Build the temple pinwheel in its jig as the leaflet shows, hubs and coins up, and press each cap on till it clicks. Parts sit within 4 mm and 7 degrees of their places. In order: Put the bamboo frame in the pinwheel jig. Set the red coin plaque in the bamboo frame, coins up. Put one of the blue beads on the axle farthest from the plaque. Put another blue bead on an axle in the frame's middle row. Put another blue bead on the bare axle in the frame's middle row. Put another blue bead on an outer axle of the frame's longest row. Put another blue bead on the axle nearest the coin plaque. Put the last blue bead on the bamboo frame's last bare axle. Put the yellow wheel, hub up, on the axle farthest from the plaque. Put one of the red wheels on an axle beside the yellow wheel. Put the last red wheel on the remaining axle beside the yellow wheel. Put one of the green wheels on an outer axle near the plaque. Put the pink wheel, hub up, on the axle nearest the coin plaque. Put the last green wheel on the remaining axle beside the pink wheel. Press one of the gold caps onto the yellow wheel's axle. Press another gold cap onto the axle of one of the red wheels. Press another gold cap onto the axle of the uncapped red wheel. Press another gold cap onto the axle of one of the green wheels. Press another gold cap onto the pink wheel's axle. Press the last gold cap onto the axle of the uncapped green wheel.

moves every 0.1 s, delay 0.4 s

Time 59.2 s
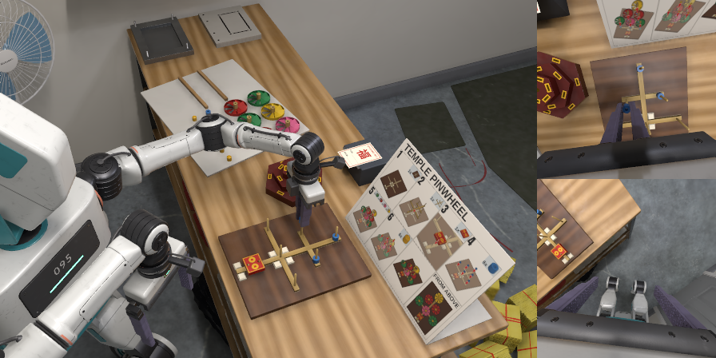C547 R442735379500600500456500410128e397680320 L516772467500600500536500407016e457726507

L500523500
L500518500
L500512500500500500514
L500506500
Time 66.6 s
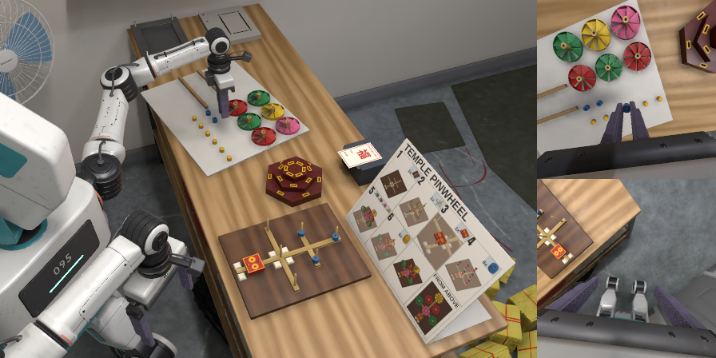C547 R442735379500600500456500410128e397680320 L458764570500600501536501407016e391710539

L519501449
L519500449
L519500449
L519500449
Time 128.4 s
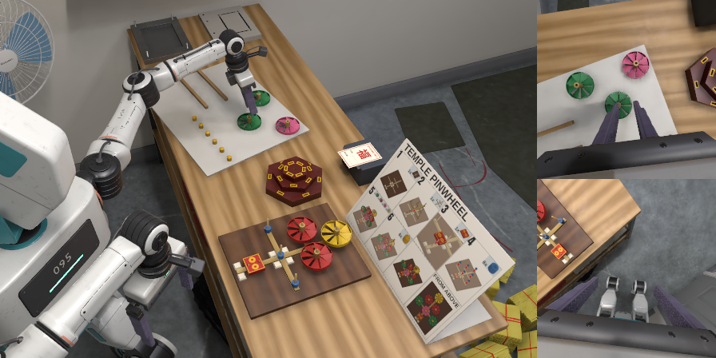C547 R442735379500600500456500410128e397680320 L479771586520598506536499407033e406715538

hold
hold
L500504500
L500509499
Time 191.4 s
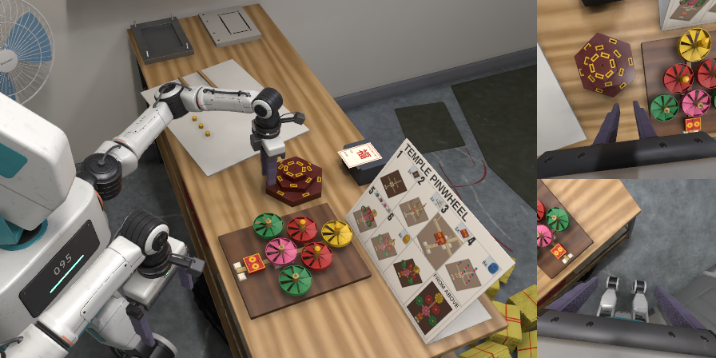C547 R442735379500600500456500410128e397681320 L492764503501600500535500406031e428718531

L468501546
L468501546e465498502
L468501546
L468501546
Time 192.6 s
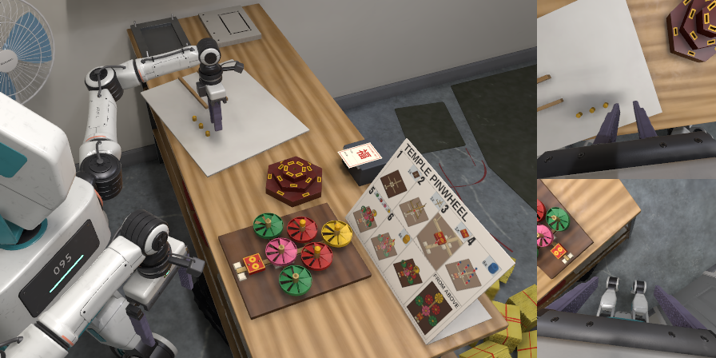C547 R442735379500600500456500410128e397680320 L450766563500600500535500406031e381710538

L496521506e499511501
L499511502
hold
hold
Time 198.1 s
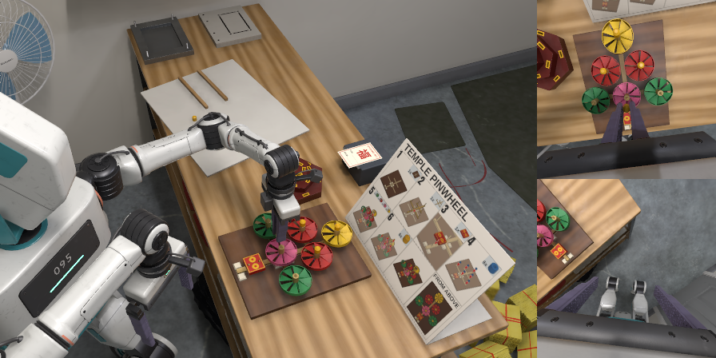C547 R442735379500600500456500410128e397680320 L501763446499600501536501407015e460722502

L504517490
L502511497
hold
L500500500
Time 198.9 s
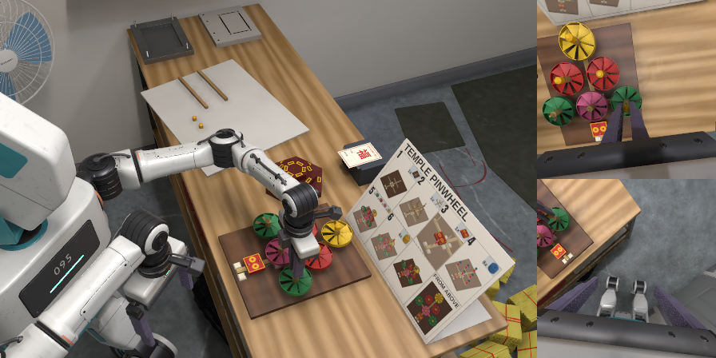C547 R442735379500600500456500410128e397680320 L510770427500600500536500407015e467721486

L500507500
L500508500
L500509500
L500509500
L500508500
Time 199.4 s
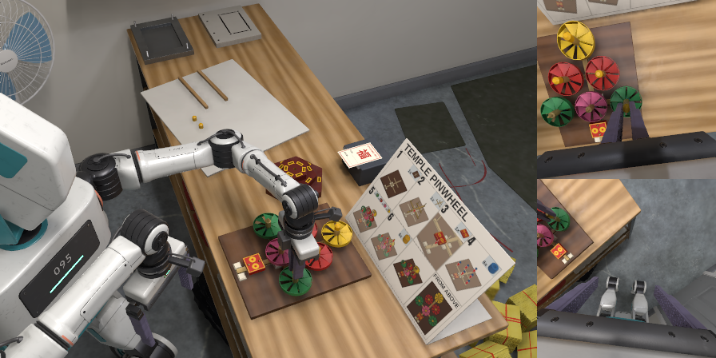C547 R442735379500600500456500410128e397680320 L510772426500600500536500407015e467721486

L500510500
hold
hold
L500506500
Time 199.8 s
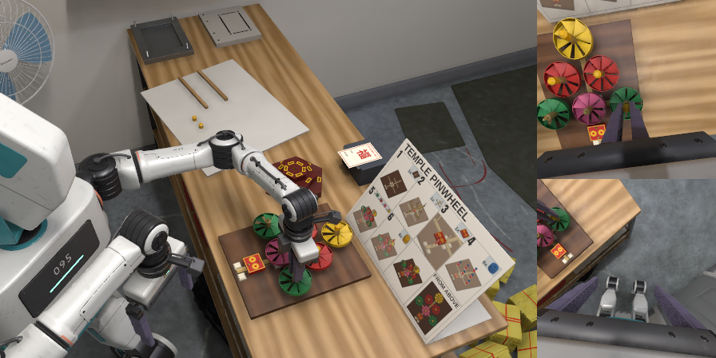C547 R442735379500600500456500410128e397680320 L510774426500600500536500407015e467723486

L500503500
L500499500
L500496500
hold
L499497500
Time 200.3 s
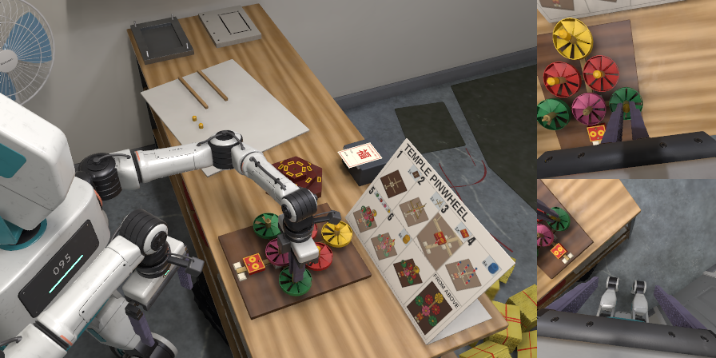C547 R442735379500600500456500410128e397680320 L510775426501600500536499407015e467723486

hold
hold
L500501500
L500502500501500500513
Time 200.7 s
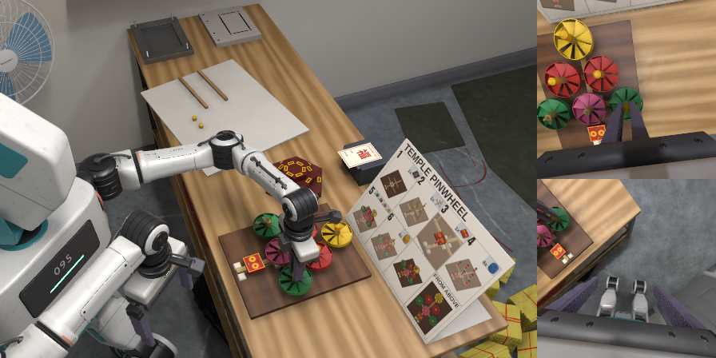C547 R442735379500600500456500410128e397680320 L510774426500600500536500407015e467723486

L500502500
hold
hold
hold
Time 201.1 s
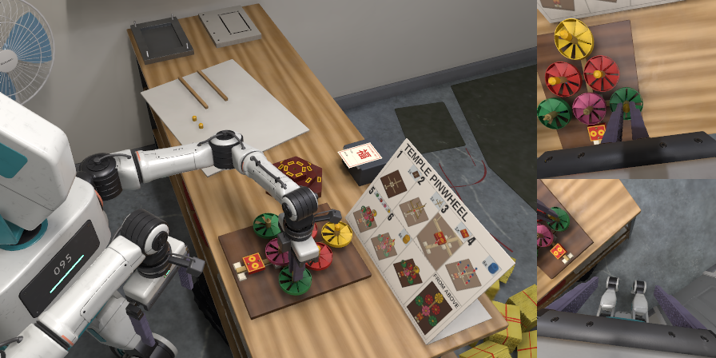C547 R442735379500600500456500410128e397680320 L510774426500600500536500407015e467722486

hold
L500492500
L500483502
L496476509500500500503
L491474519
L484482533e487493531
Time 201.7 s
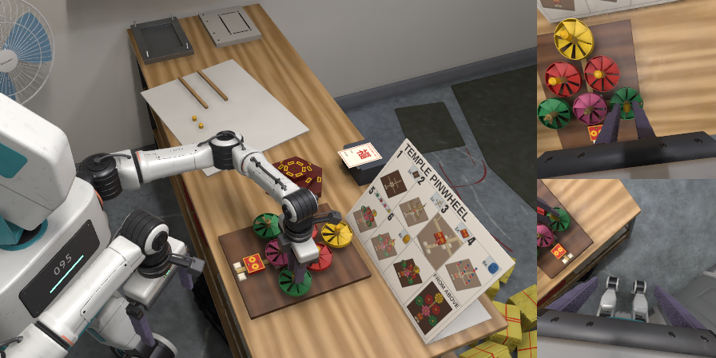C547 R442735379500600500456500410128e397680320 L510774426500600500536500407028e467723486

L479493544e480497542
L477500549
L476501549
L476501549500500501500
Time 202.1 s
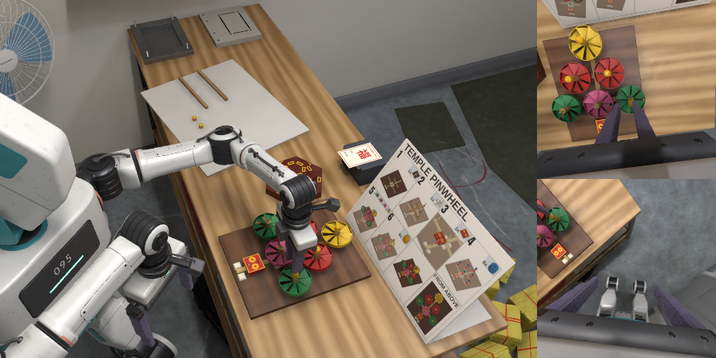C547 R442735379500600500456500410128e397680320 L508765430500600500536500407028e466719489

L476502550
L476501550
L476501549
L476501549
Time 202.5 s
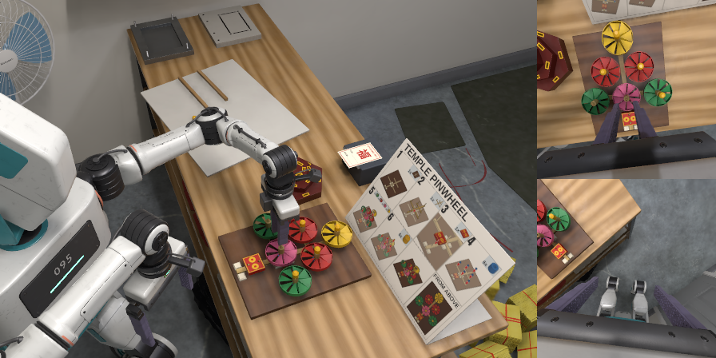C547 R442735379500600500456500410128e397681320 L499763451501600500536500407031e456719508

L476501549
L476501550
L477501550
L477501549
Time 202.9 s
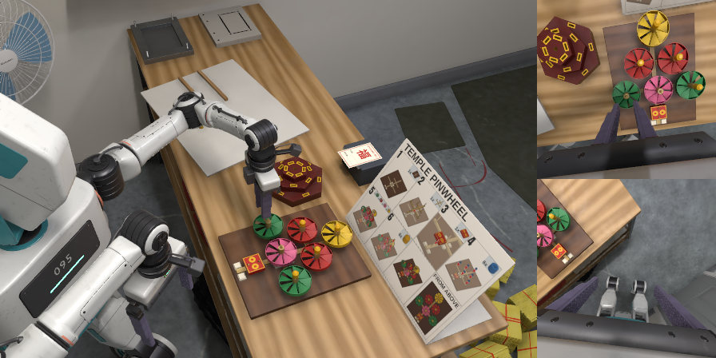C547 R442735379500600500456500410128e397681320 L488764472501600500536500407031e439720524

L476501549
L476502549e454491508
L476502549e453480504
L477500550e458478500
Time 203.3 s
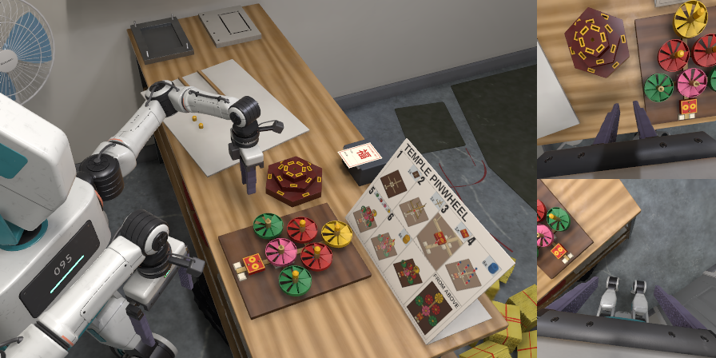C547 R442735379500600500456500410128e397681320 L478764494501600500536500407031e419719535

L477499550
L477500549500500500500
L476501549
L476501549
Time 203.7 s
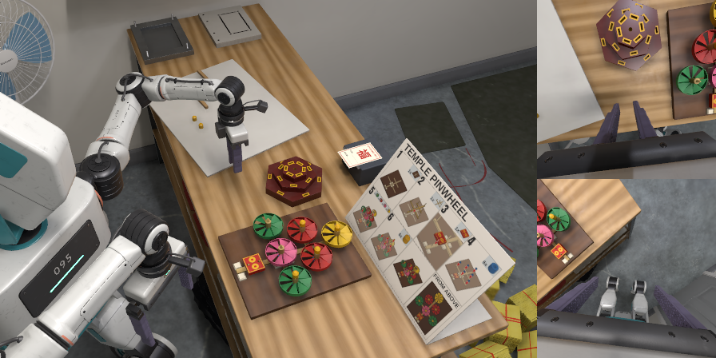C547 R442735379500600500456500410128e397680320 L468765516500600500536500407031e398714539

L477501549
L477501550
L477502550e491504499
L477503549
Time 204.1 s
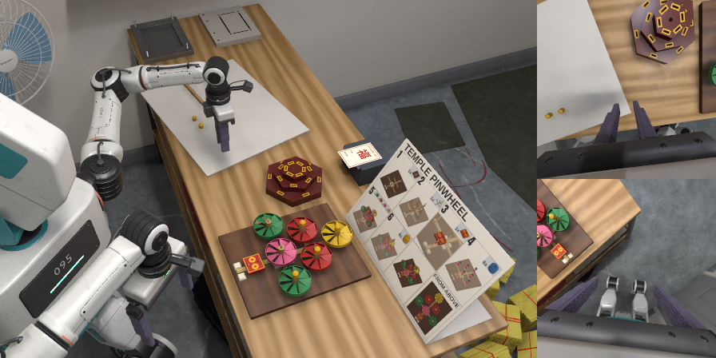C547 R442735379500600500456500410128e397681320 L458765538500600499535499406031e384711538

L477506547
L479510543
L482515538
L486523532
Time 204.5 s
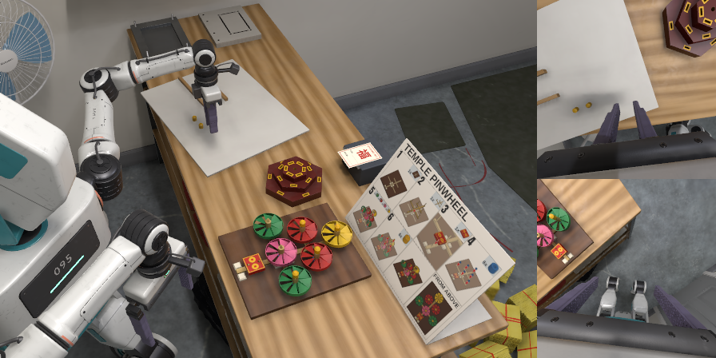C547 R442735379500600500456500410128e397680320 L448765560500600499535499406031e377711537

L489529525
L494527515
L498521506
L500511501
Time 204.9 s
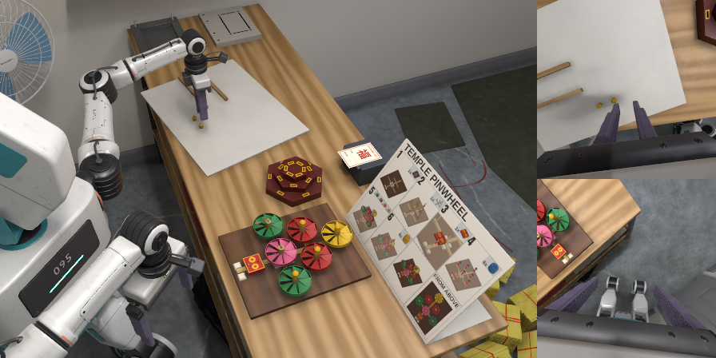C547 R442735379500600500456500410128e397680320 L438769578500600499535499406031e377712537

L500503500
hold
hold
L500503500
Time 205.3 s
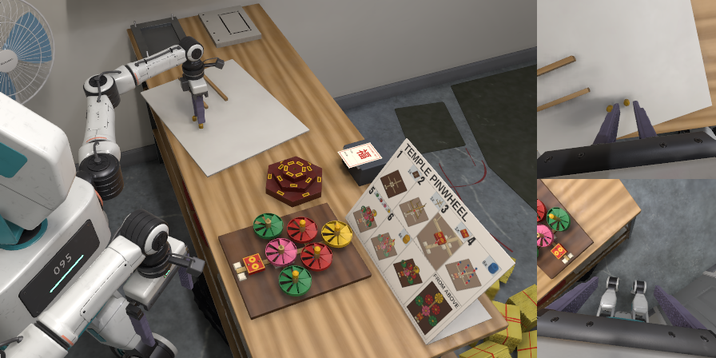C547 R442735379500600500456500410128e397680320 L435781586500600499535499407031e378716538

L500508500
L500513500
L501515500
L501513500
L500509500
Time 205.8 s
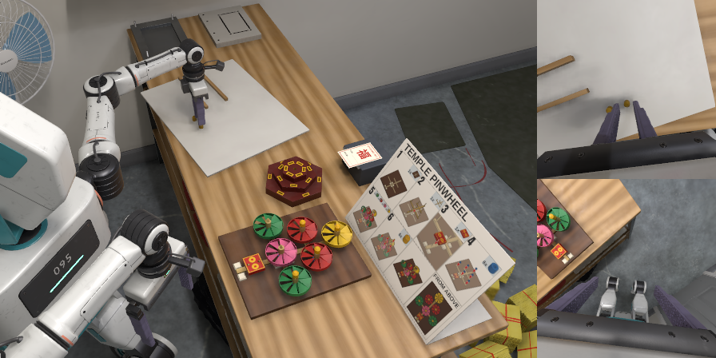C547 R442735379500600500456500410128e397680320 L435782586500600500535500406031e378717538

hold
L500501500
L500500500500500500469
hold
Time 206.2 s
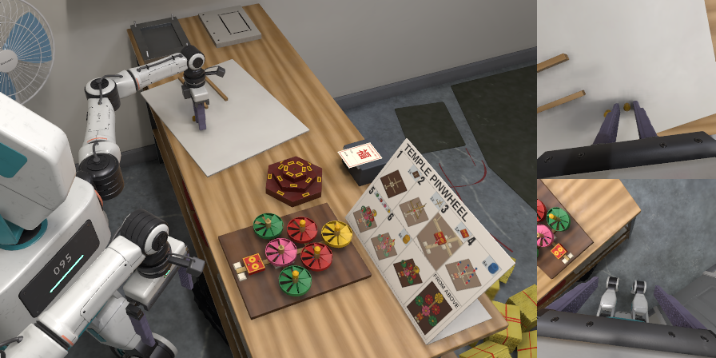C547 R442735379500600500456500410128e397680320 L435788586500600500535500406031e378719538

hold
L500500500
hold
hold
hold
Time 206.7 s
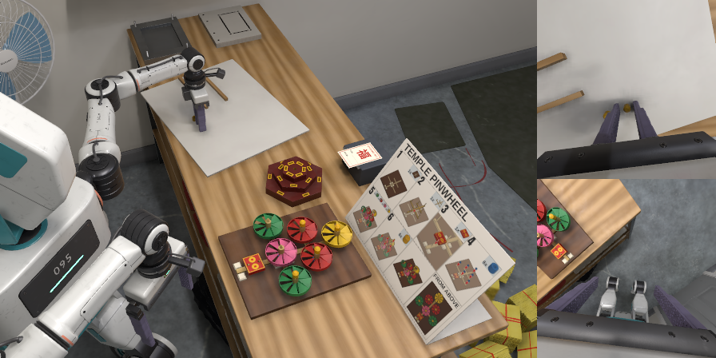C547 R442735379500600500456500410128e397680320 L435789586500600500535500406031e378719538

hold
L500492500
L500481499
L501466497
L503454494
L508454483
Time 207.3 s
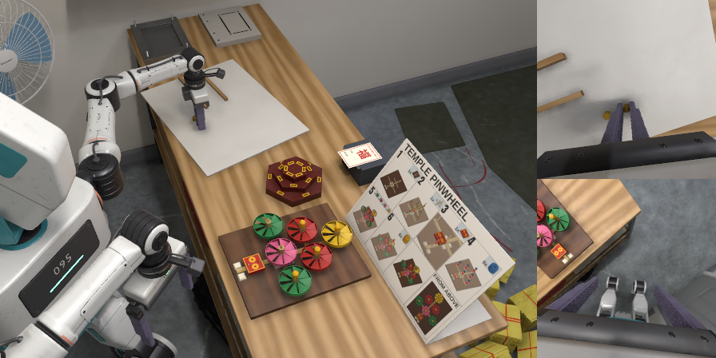C547 R442735379500600500456500410128e397680320 L435788586500600500535500407015e378719538

L514461471
L520475460
L523489452
L524497449
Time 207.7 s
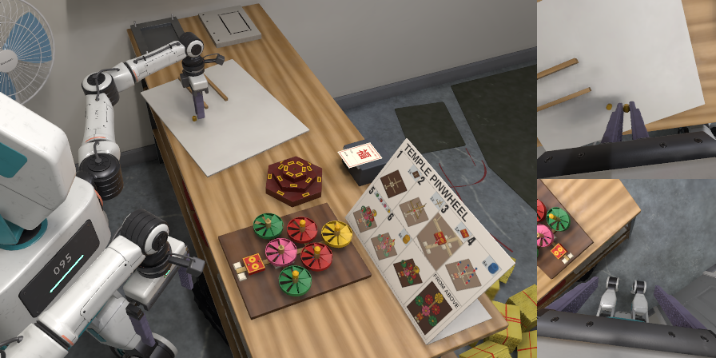C547 R442735379500600500456500410128e397680320 L436772584500600500536500407015e378714537

L525499449
L526500449
L525501448
L525501449
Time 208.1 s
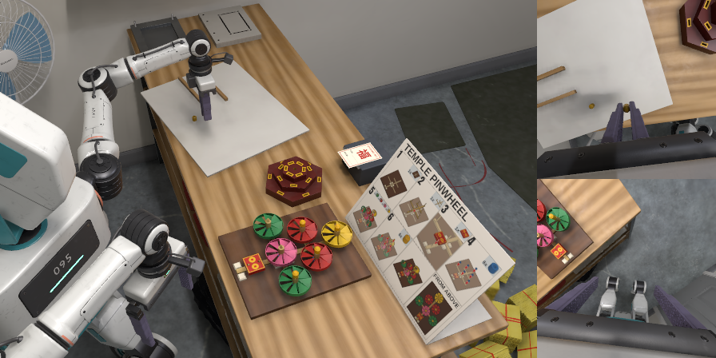C547 R442735379500600500456500410128e397680320 L445763565500600501535501407015e377710537

L525500449e521490501
L525500449e526492501
L525500448
L526500449
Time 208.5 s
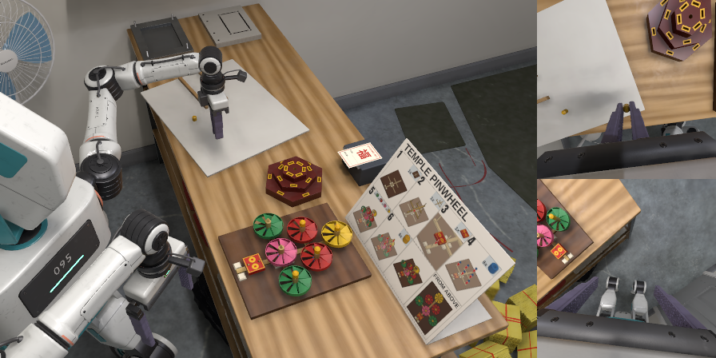C547 R442735379500600500456500410128e397680320 L456763543500600501536501407015e381709537

L525501449
L525501449
L525500449
L525500450
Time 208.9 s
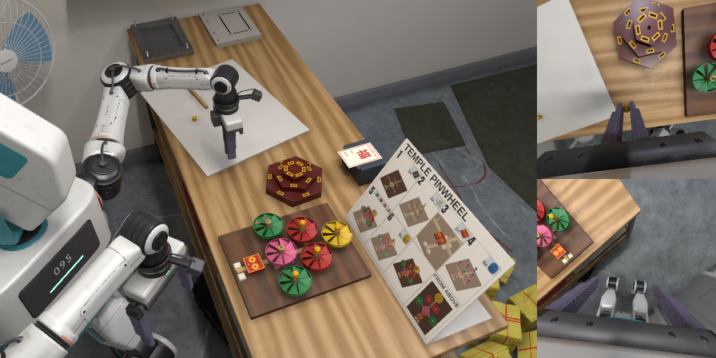C547 R442735379500600500456500410128e397680320 L466763521500600501536501407015e393707538

L525500450
L525500449
L525500449
L525500450e551521469
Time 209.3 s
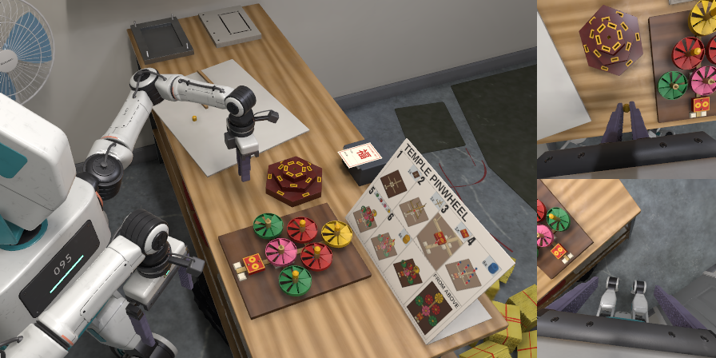C547 R442735379500600500456500410128e397680320 L477763498500600500536500407015e412711536

L525500450e546516464
L524500452e540508464
L521503455e532500467
L518507462e522495475
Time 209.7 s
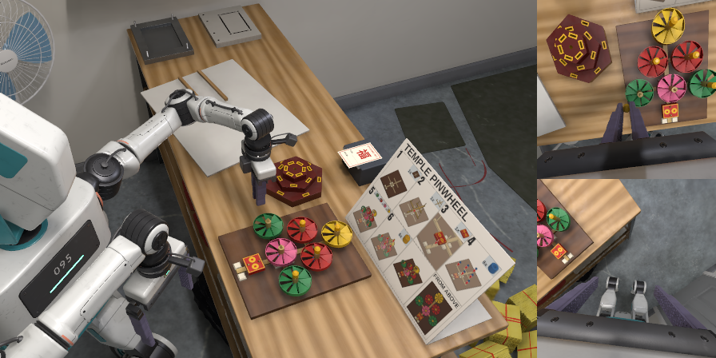C547 R442735379500600500456500410128e397680320 L488763476499600500536500407015e435721527

L515511471e516495480
L510515482e508501489
L505516491e502504497
L502511497
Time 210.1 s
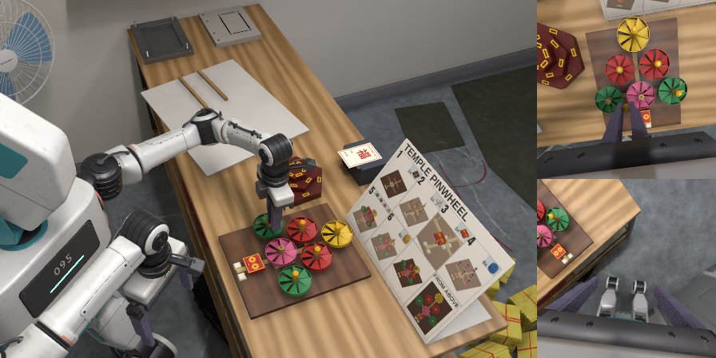C547 R442735379500600500456500410128e397681320 L498764456499600500536501407015e453725511

hold
hold
hold
L499503499
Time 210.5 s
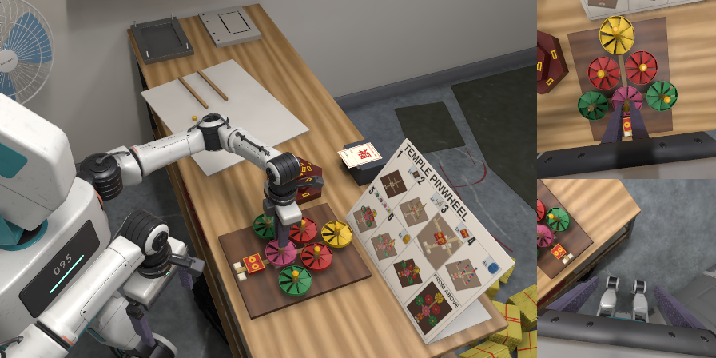C547 R442735379500600500456500410128e397680320 L501770449500600500535500407015e458725505

L499505499
L500507499
L500508500
L500509500
L500509500
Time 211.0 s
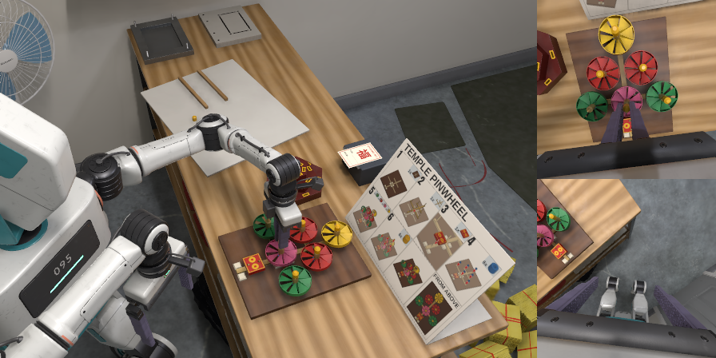C547 R442735379500600500456500410128e397681320 L501771448500600500536500407015e458725506

L500508500
L500509500
L499510500
L499509500
